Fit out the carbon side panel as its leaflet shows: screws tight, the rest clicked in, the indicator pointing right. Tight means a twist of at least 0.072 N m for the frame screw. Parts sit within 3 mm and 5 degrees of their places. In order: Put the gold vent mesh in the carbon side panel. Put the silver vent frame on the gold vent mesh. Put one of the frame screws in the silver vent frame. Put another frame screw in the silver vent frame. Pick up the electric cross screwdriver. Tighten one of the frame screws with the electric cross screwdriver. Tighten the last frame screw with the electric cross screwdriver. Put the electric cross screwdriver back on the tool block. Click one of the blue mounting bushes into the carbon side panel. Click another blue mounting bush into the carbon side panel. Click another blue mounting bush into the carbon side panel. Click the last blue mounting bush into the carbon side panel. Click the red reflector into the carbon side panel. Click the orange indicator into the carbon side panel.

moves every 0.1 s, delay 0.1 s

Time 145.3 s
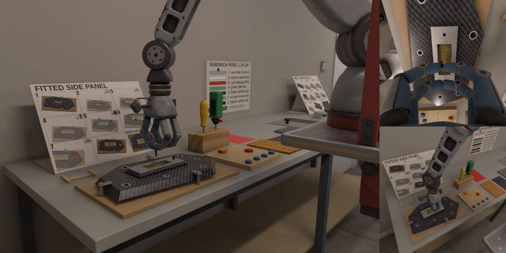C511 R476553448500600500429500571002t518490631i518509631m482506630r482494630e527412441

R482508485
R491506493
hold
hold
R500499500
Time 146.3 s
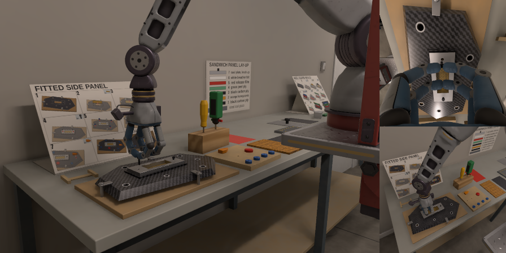C511 R469559442499600500429499571003t518490631i518508631m482506630r482494630e522417439

R499510500
R500507500
R500507500
hold
hold
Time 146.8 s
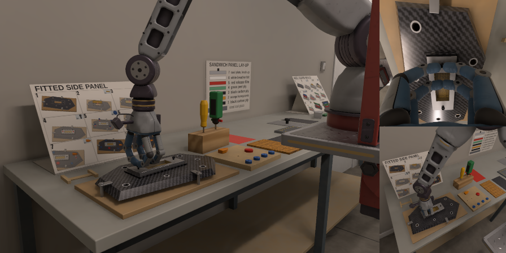C511 R468563442498600500429499571003t518490631i518508631m482506630r482494630e520420439

hold
hold
Rt500503499i500495497m500497499r500503499
R500501500t500501500i500498499m500499500r500501500
R500502500t500499500i500501500m500501500r500499500
hold
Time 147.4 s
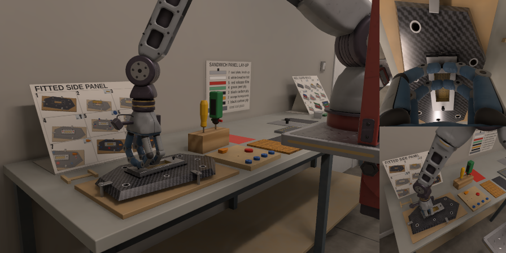C511 R468563442498600500429499571003t518490631i518509631m482507630r482493630e520420439

R500498500t500498500i500501500m500501499r500499499
R501493501t500498500i500502500
R503486506t500497500i500504500m500505500r500496500
R506481513t500494500i500507500m500509501r500492501
R512477524500499500500t500491500i500510500m500512501r500489501
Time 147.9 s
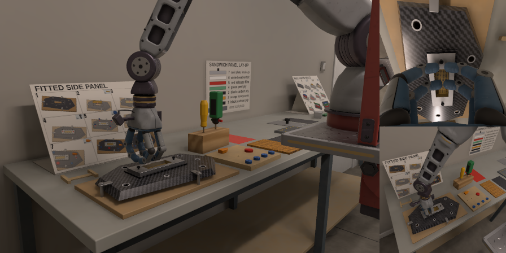C511 R470558445498600500429499571011t518485631i518513631m482511630r482489630e523416441

R517475533t500489501i500511499m500512500r500488500
R520474540500499499500t500489501i500511499m500512500r500488500
R522475543500498499500t500490501i500512500m500512500r500488500
R523475545t500490503i500512503m500512503r500488503
R523475545501498500500t500489508i500512508m500512508r500488508
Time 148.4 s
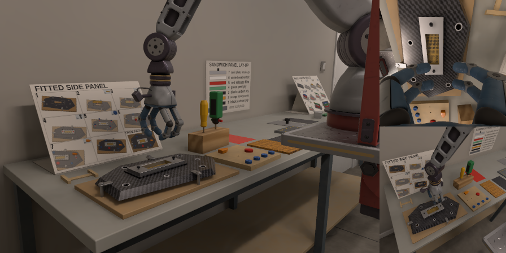C511 R480545465498600499427499569044t518469633i518529631m482529631r482471631e536405452

R523475544t500490510i500511510m500511510r500489510
R522475544501498499500t500495506
R522475544
R522475545500498499500t500498500i500500501
R523475545t500500499
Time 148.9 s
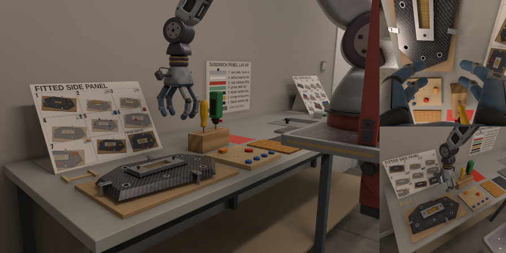C511 R492531489499600500425499566065t518460642i518540641m482540641r482460641e549397461

R523476544500499499500
R523476544501499499500
R523478546501498499500
R523479547
R523482547500498500500
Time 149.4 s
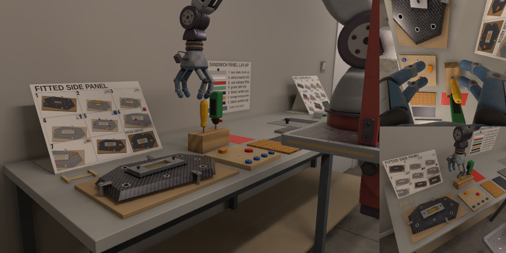C511 R504519512499600500423500564064t518460641i518540641m482540641r482460641e561393469

R524484547
R525486548501498499500
R525488548
R524491548501499499500
R523494546500499500500
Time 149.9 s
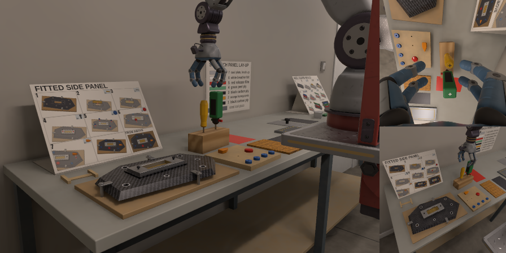C511 R517512537500600500422500562064t518460641i518540641m482540641r482460641e568395478

R521496542500498500500
R517498534
R513500524
R507500513501500499500
hold
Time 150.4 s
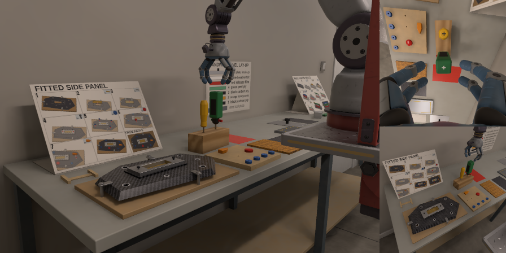C511 R526511553500600500421500561064t518460641i518540641m482540641r482460641e571398486

hold
hold
R499511501t500502498i500498498m500498498r500502498
R499524502t500505493i500495493m500495493r500505493
R499534502500501500500t500505494m500495493
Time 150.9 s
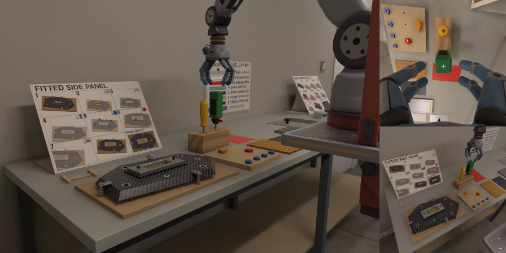C511 R525516554500600500421500561059t518462638i518537639m482538639r482463638e569400488

R500536500t500503500i500498500m500497500r500502500
R500532500t500503502i500495501m500495501r500505501
R500525500t500499501i500499499m500499499r500500499
R500518500t500500499i500500499m500500499r500500499
R500514500t500501500i500497498m500497498r500503498
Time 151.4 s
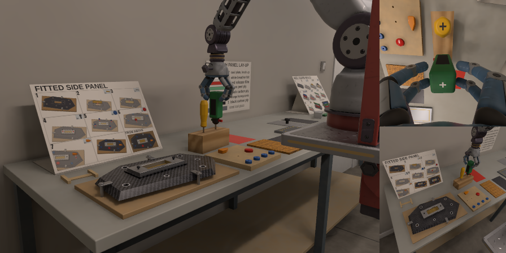C511 R525531554500600500421500561052t518465637i518533636m482533635r482466635e565406494

R500508500t500500498i500501499m500501499r500499499
R500503500500501500500t500501499i500498499m500498499r500502499
Rt500499498i500502499m500503499r500498499
Ri500502499
Rt500501497i500501498m500501498r500499498
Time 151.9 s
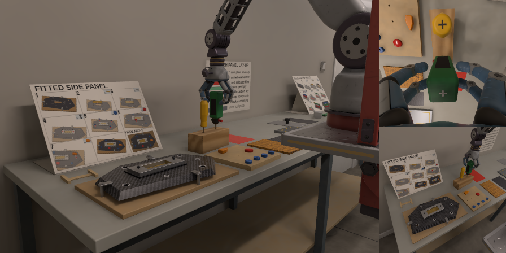C511 R525533554500600500422500562051t518466635i518533634m482534634r482467634e565407495

Rt500504496i500497496m500496496r500504496
Rt500505497i500496497m500495497r500504497
Ri500496498m500496498r500504498
Ri500496500m500496500r500505500
Ri500495500m500495500r500505500
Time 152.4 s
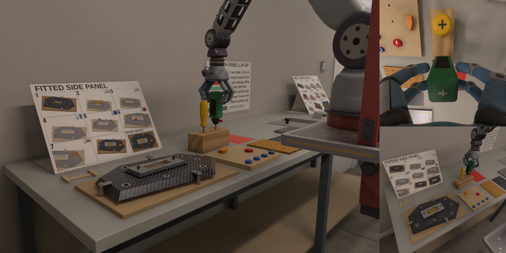C511 R525533554500600500422500562042t518471631i518529631m482529631r482471630e565407495

Rt500502500i500495500m500495500r500505500
Rt500506500i500500499m500500499r500499500
Rt500503500m500501500
Rt500508497i500485494m500485494r500515494
Rt500516491i500471484m500471484r500528485
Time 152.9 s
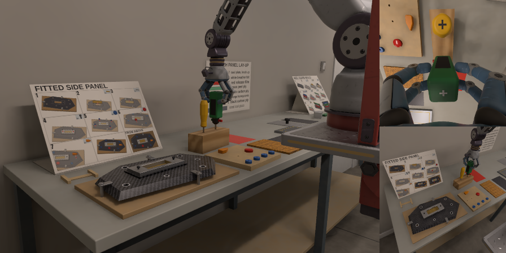C511 R525533554500600500422500562038t518474631i518528630m482527631r482473630e565407495

Rt500522487i500464476m500464476r500535477
Ri500466477m500466477
Ri500466478m500466478r500534478
R500498500t500522487
R500492500
R500484500
R499474500
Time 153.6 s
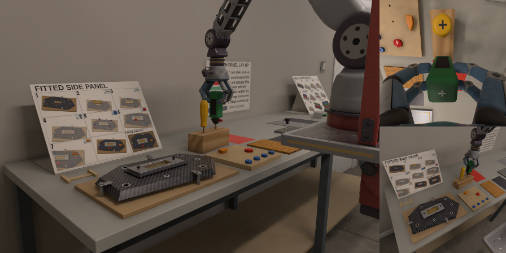C511 R525531554500600500422500562035t519474631i518526630m482526630r482474630e565406494

R499465500
R500454496
R502449491
R504452478
R505459465
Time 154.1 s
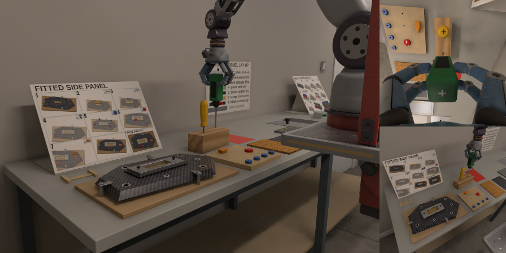C511 R526510551500600500422500562035t518474631i518526630m482526630r482474630e572395483

R506464456
R506468454
R503473452
R498478449
R491484447
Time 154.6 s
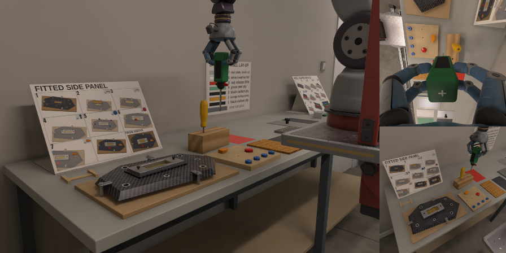C511 R528493527500600501422500562035t518474631i518526630m482526630r482474630e581383462

R484489448
R477495449
R473500451
R470505452
R468507455499500501500
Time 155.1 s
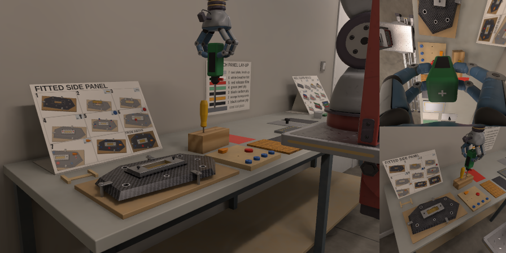C511 R517490501501600501422500562035t518474631i518526630m482526630r482474630e582381450

R466510456
R465511457
R463512458
R464512458
R463512458
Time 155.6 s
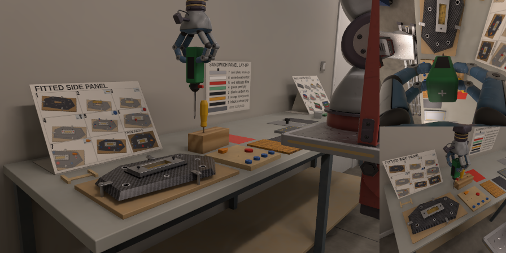C511 R499496478500600501422500562035t518474631i518526630m482526630r482474630e572383446

R463512458
R463512459
R464512459t500522486m500466479
R464513459
R465515460
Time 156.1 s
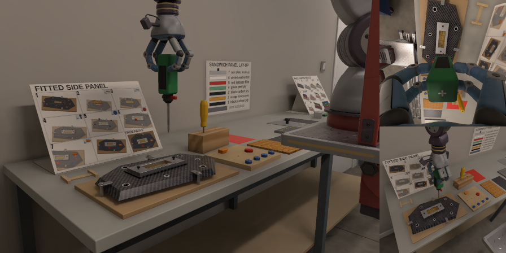C511 R480503456500600501422500562035t518474631i518526630m482526630r482474630e557389441

R468518463
R473521469
R481522479
R490520488
R496512495
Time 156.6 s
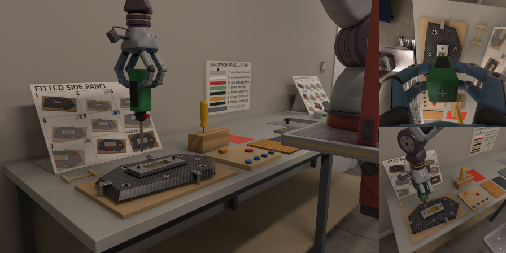C511 R467513441500600501422500562035t518474631i518526630m482526630r482474630e544397436

hold
R500499500
hold
R500500500499500500500
R499505500
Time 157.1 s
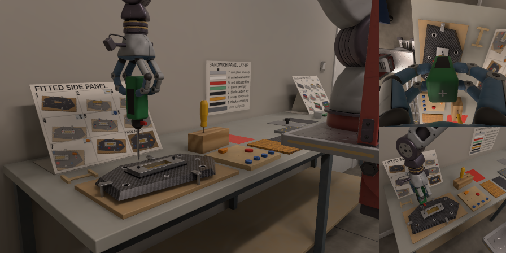C511 R466516440500600500422500562035t518474631i518526630m482526630r482474630e543397436

R499509499499500500500
R499509499
R500507500
R500505500
R500505500
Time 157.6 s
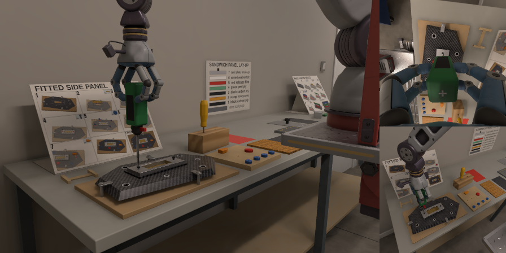C511 R466520439500600499422501562035t518474630i518526630m482526630r482474630e540399437

R500505500
R500507500
hold
R500508500
hold
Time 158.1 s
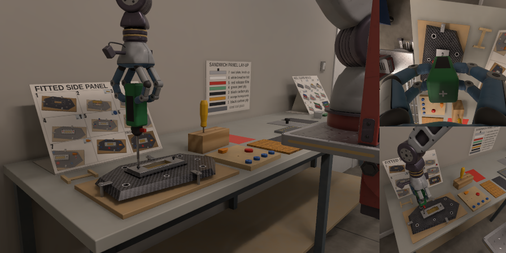C511 R465520439500600499422500562035t518474630i518526630m482526630r482474629e540399437

R501508500
hold
hold
hold
R501508500
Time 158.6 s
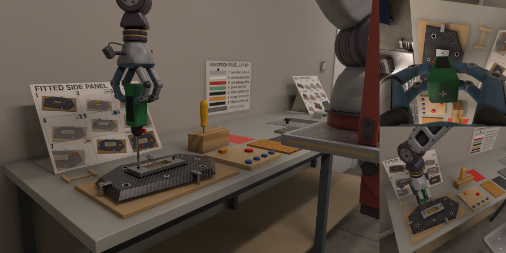C511 R465520439500600499422500562035t518474630i518526630m482526630r482475629e540399437

hold
hold
R501508500
hold
hold
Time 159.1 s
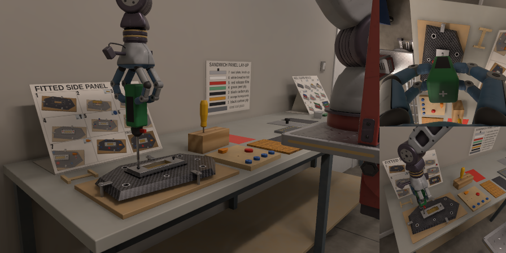C511 R465521439500600499422500562035t518474630i518526630m482526630r482475629e540399437

hold
R501508500
hold
hold
hold
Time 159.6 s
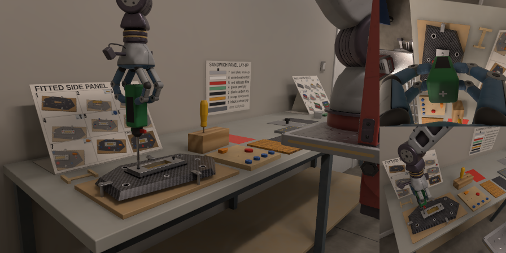C511 R466521439500600499422500562035t518474630i518526630m482526630r482475629e540399437

R501508500
hold
hold
R500508500
hold
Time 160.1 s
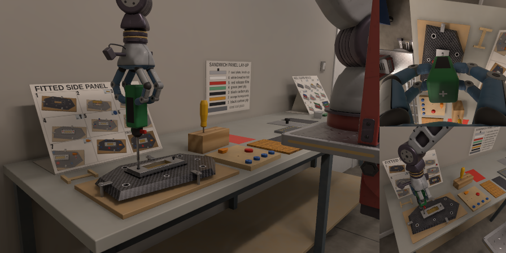C511 R465521439500600499422500562035t518474630i518526630m482526630r482475629e540400437

hold
hold
hold
hold
hold
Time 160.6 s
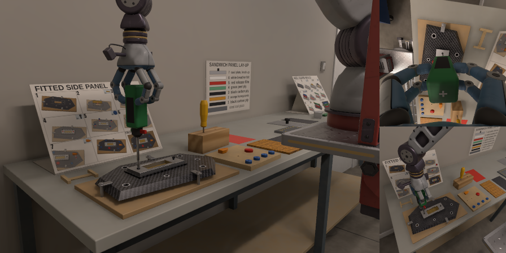C511 R465521439500600499420500560036t518474630i518526630m482526630r482475629e540400437

hold
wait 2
R501498500
R503488501
R512480510
R521474521m500466477
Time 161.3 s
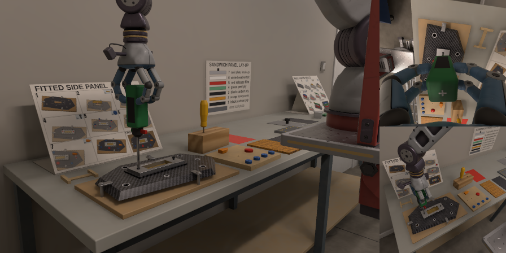C511 R467518441500600499421501561035t518474630i518526630m482526631r482475630e542398437

R530482531
R534495534
R534499534
R530500530
R523503523
